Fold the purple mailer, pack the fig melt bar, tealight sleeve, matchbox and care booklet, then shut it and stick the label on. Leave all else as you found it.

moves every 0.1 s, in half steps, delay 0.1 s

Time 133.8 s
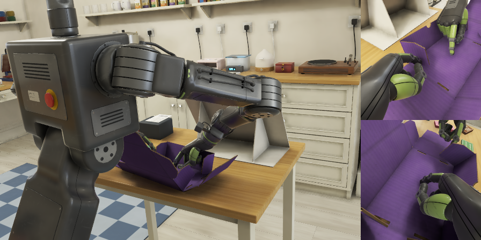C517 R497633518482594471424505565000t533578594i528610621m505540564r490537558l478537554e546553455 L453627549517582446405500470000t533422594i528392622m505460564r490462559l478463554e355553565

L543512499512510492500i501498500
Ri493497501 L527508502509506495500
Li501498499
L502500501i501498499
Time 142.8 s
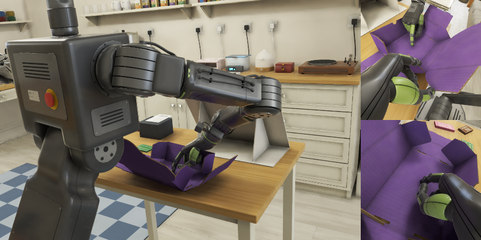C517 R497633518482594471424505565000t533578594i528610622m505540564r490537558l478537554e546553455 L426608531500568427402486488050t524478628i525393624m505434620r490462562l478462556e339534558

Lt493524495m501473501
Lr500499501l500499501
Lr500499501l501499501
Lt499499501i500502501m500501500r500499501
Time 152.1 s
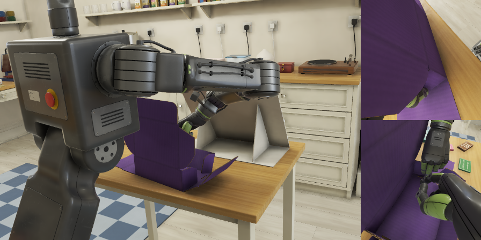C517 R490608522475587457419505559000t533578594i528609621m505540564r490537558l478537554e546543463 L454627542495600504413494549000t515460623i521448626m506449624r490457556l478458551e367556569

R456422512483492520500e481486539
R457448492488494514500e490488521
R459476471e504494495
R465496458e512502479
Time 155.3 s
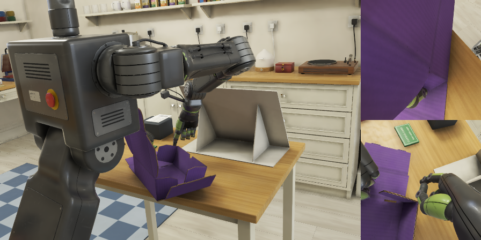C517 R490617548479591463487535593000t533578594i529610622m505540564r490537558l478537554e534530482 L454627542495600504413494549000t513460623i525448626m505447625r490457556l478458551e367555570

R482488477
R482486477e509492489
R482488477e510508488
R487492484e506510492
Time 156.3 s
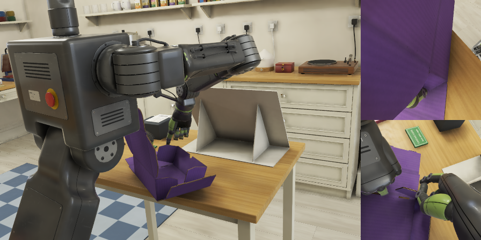C517 R484614542479591463487534593000t533578594i529610622m505540564r490537558l478537554e537529479 L454627542495600504413494549000t513460623i524448626m506447624r490457556l478458551e367555570

R501498496
hold
Li498518491
hold
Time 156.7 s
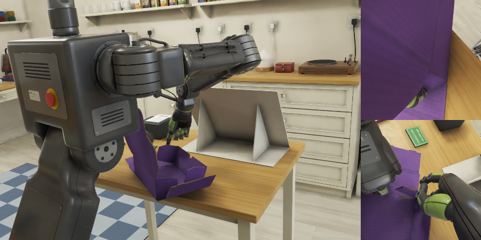C517 R485614541479591463487534593000t533578594i529610622m505540564r490537558l478537554e537528479 L454627542495600504413494549000t513460623i520448626m506447624r490457556l478458551e367555570

hold
Lt504474488i496516493
hold
R494498495 Li497517492
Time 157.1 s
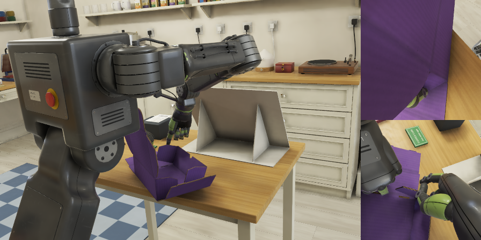C517 R485614541479591463487534593000t533578594i529610622m505540564r490537558l478537554e537528479 L454627542495600504413494549000t514460623i519448625m507447624r490457556l478458551e367555570

R486498491 Li501521489m499510495
R481498489 Li500520490
R479498488 Lt503474488i497517492
R479498488
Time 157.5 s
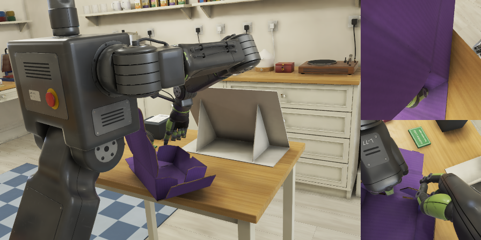C517 R482614540479591463487534593000t533578594i529610622m505540564r490537558l478537554e537528479 L455627543496600505413494549000t515460623i523449625m507448624r490457556l478458551e367555570

R481498489
R485498493
R494498495
hold
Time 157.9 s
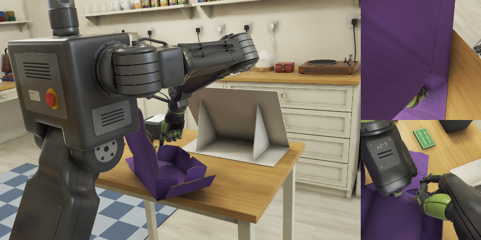C517 R478614539479591463487534593000t533578594i529610622m505540564r490537558l478537554e536528480 L455627543496600505413494549000t515460623i523448626m507448624r490457556l478458551e367555570

hold
R491498495
R484498491
R479498488
R479498488
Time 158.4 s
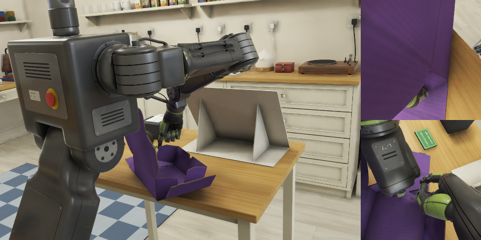C517 R476614538479591464487534593000t533578594i529610622m505540564r490537558l478537554e536527481 L455627543496600505413494549000t515460623i523449626m507448624r490457556l478458551e367555570

R481498489
R481498489
hold
R492498494t501499501
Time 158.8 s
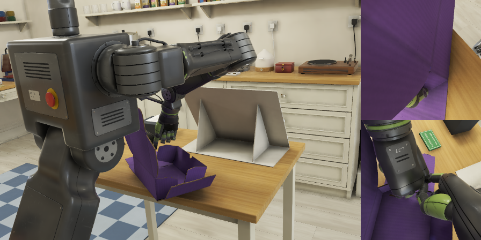C517 R472614536479591464488534593000t531579593i529610622m505540564r490537558l478537554e535527482 L454627543496600505413494549000t515460623i523448626m507448624r490457556l478458551e367555570

hold
Rt502498502
R494498495
R486498491t502497503
R479498488
R472498487t503497503
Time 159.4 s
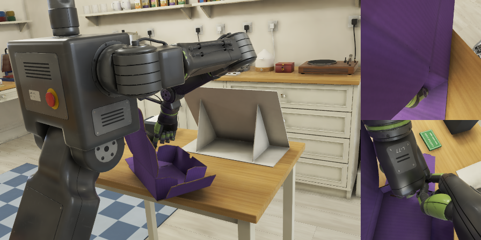C517 R472614536479591464488534593000t531579593i529610622m505540564r490537558l478537554e535527482 L454627543497600505413495549000t515460623i523448626m507448624r490458556l478458551e366555570

R469500484t504496504
R463500482i501500500 Lt504473487i497515493m498512494r500499500
R461498481t505495506
R463498482
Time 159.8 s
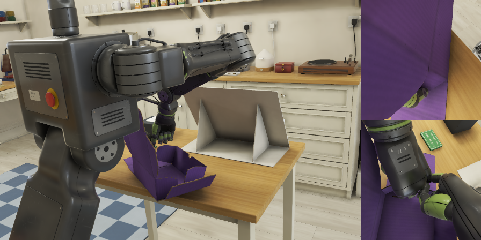C517 R470614535479591465491534594000t530580591i528610621m505540564r490537558l478537554e534527482 L453627542498600505413496549000t515460623i524448626m506448624r490458555l478458551e365554569

Rt506494507i502499500
Rt507493508i502498500
Rt508493509
R473498488t509492509i503499500
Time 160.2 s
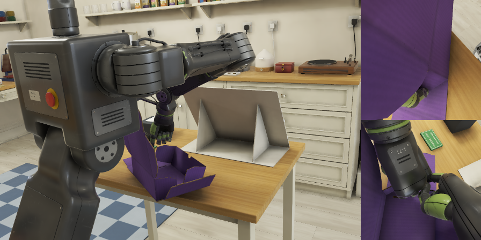C517 R469614534478591465492534594000t529581591i528610621m505540564r490537558l478537554e534527482 L453627542500600506413497549000t515460623i527449626m503448624r490457555l478458551e364554569

R487496494t509491510i503498501
R502492501t510491510
R515486504t510491509
R523478504t509492507i500501500
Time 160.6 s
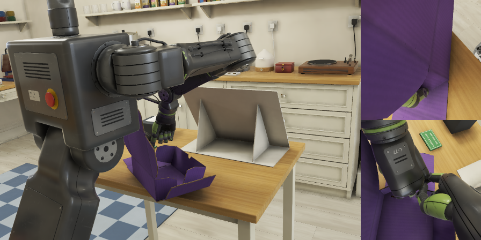C517 R471613535478591464490535593000t533578596i530608622m505540564r490537558l478537554e535527482 L453627542499600505413497550000t516460623i527449625m503448624r490457555l478458551e364554569

R528460495i499502500
R534450481t505497501i498502500
R540472458501494498500t498502497
R541502435500490497500t493506494
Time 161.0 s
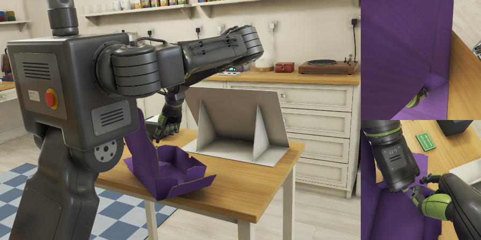C517 R478605533479591464487534593000t541571601i529610622m505540564r490537558l478537554e539523477 L454627542497600505413495550000t516461623i527449625m503448624r490457556l478458551e366555570

R538524420498488496500t492506494e532498449
R535534415497484497500e528502451
R531540414495480496500t498502498
R527542415494480495500
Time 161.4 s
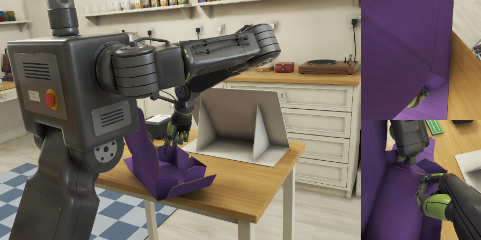C517 R487612513487591460477536590000t533577595i529610622m505540564r490537558l478537554e547523463 L454627542496600505413494549000t516461623i527449625m503448624r490457556l478458551e367555570

R519538427494482495500
R514532446494484495500
R509520471
hold
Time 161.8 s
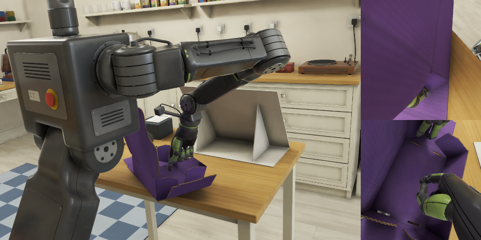C517 R490619502494589455468541586000t533578594i529610622m505540564r490537558l478537554e549526458 L454627542495600505413494549000t516461623i527449625m503448624r490457556l478458551e367555570

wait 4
R500498500
hold
R500498500
hold
hold
R495506496500510500500
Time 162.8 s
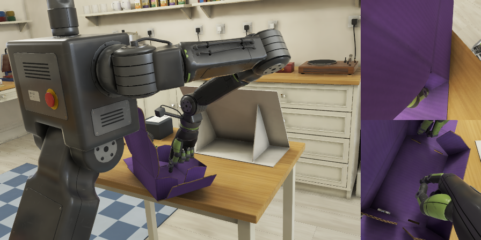C517 R490619502494589455468541586000t533578594i529610622m505540564r490537558l478537554e549526458 L454627542495600505413494550000t516461623i527449625m503448624r490457556l478458551e367555570

R490512494500520500500
R486518491500526500500
R486520491500528500500
R488520490500524500500
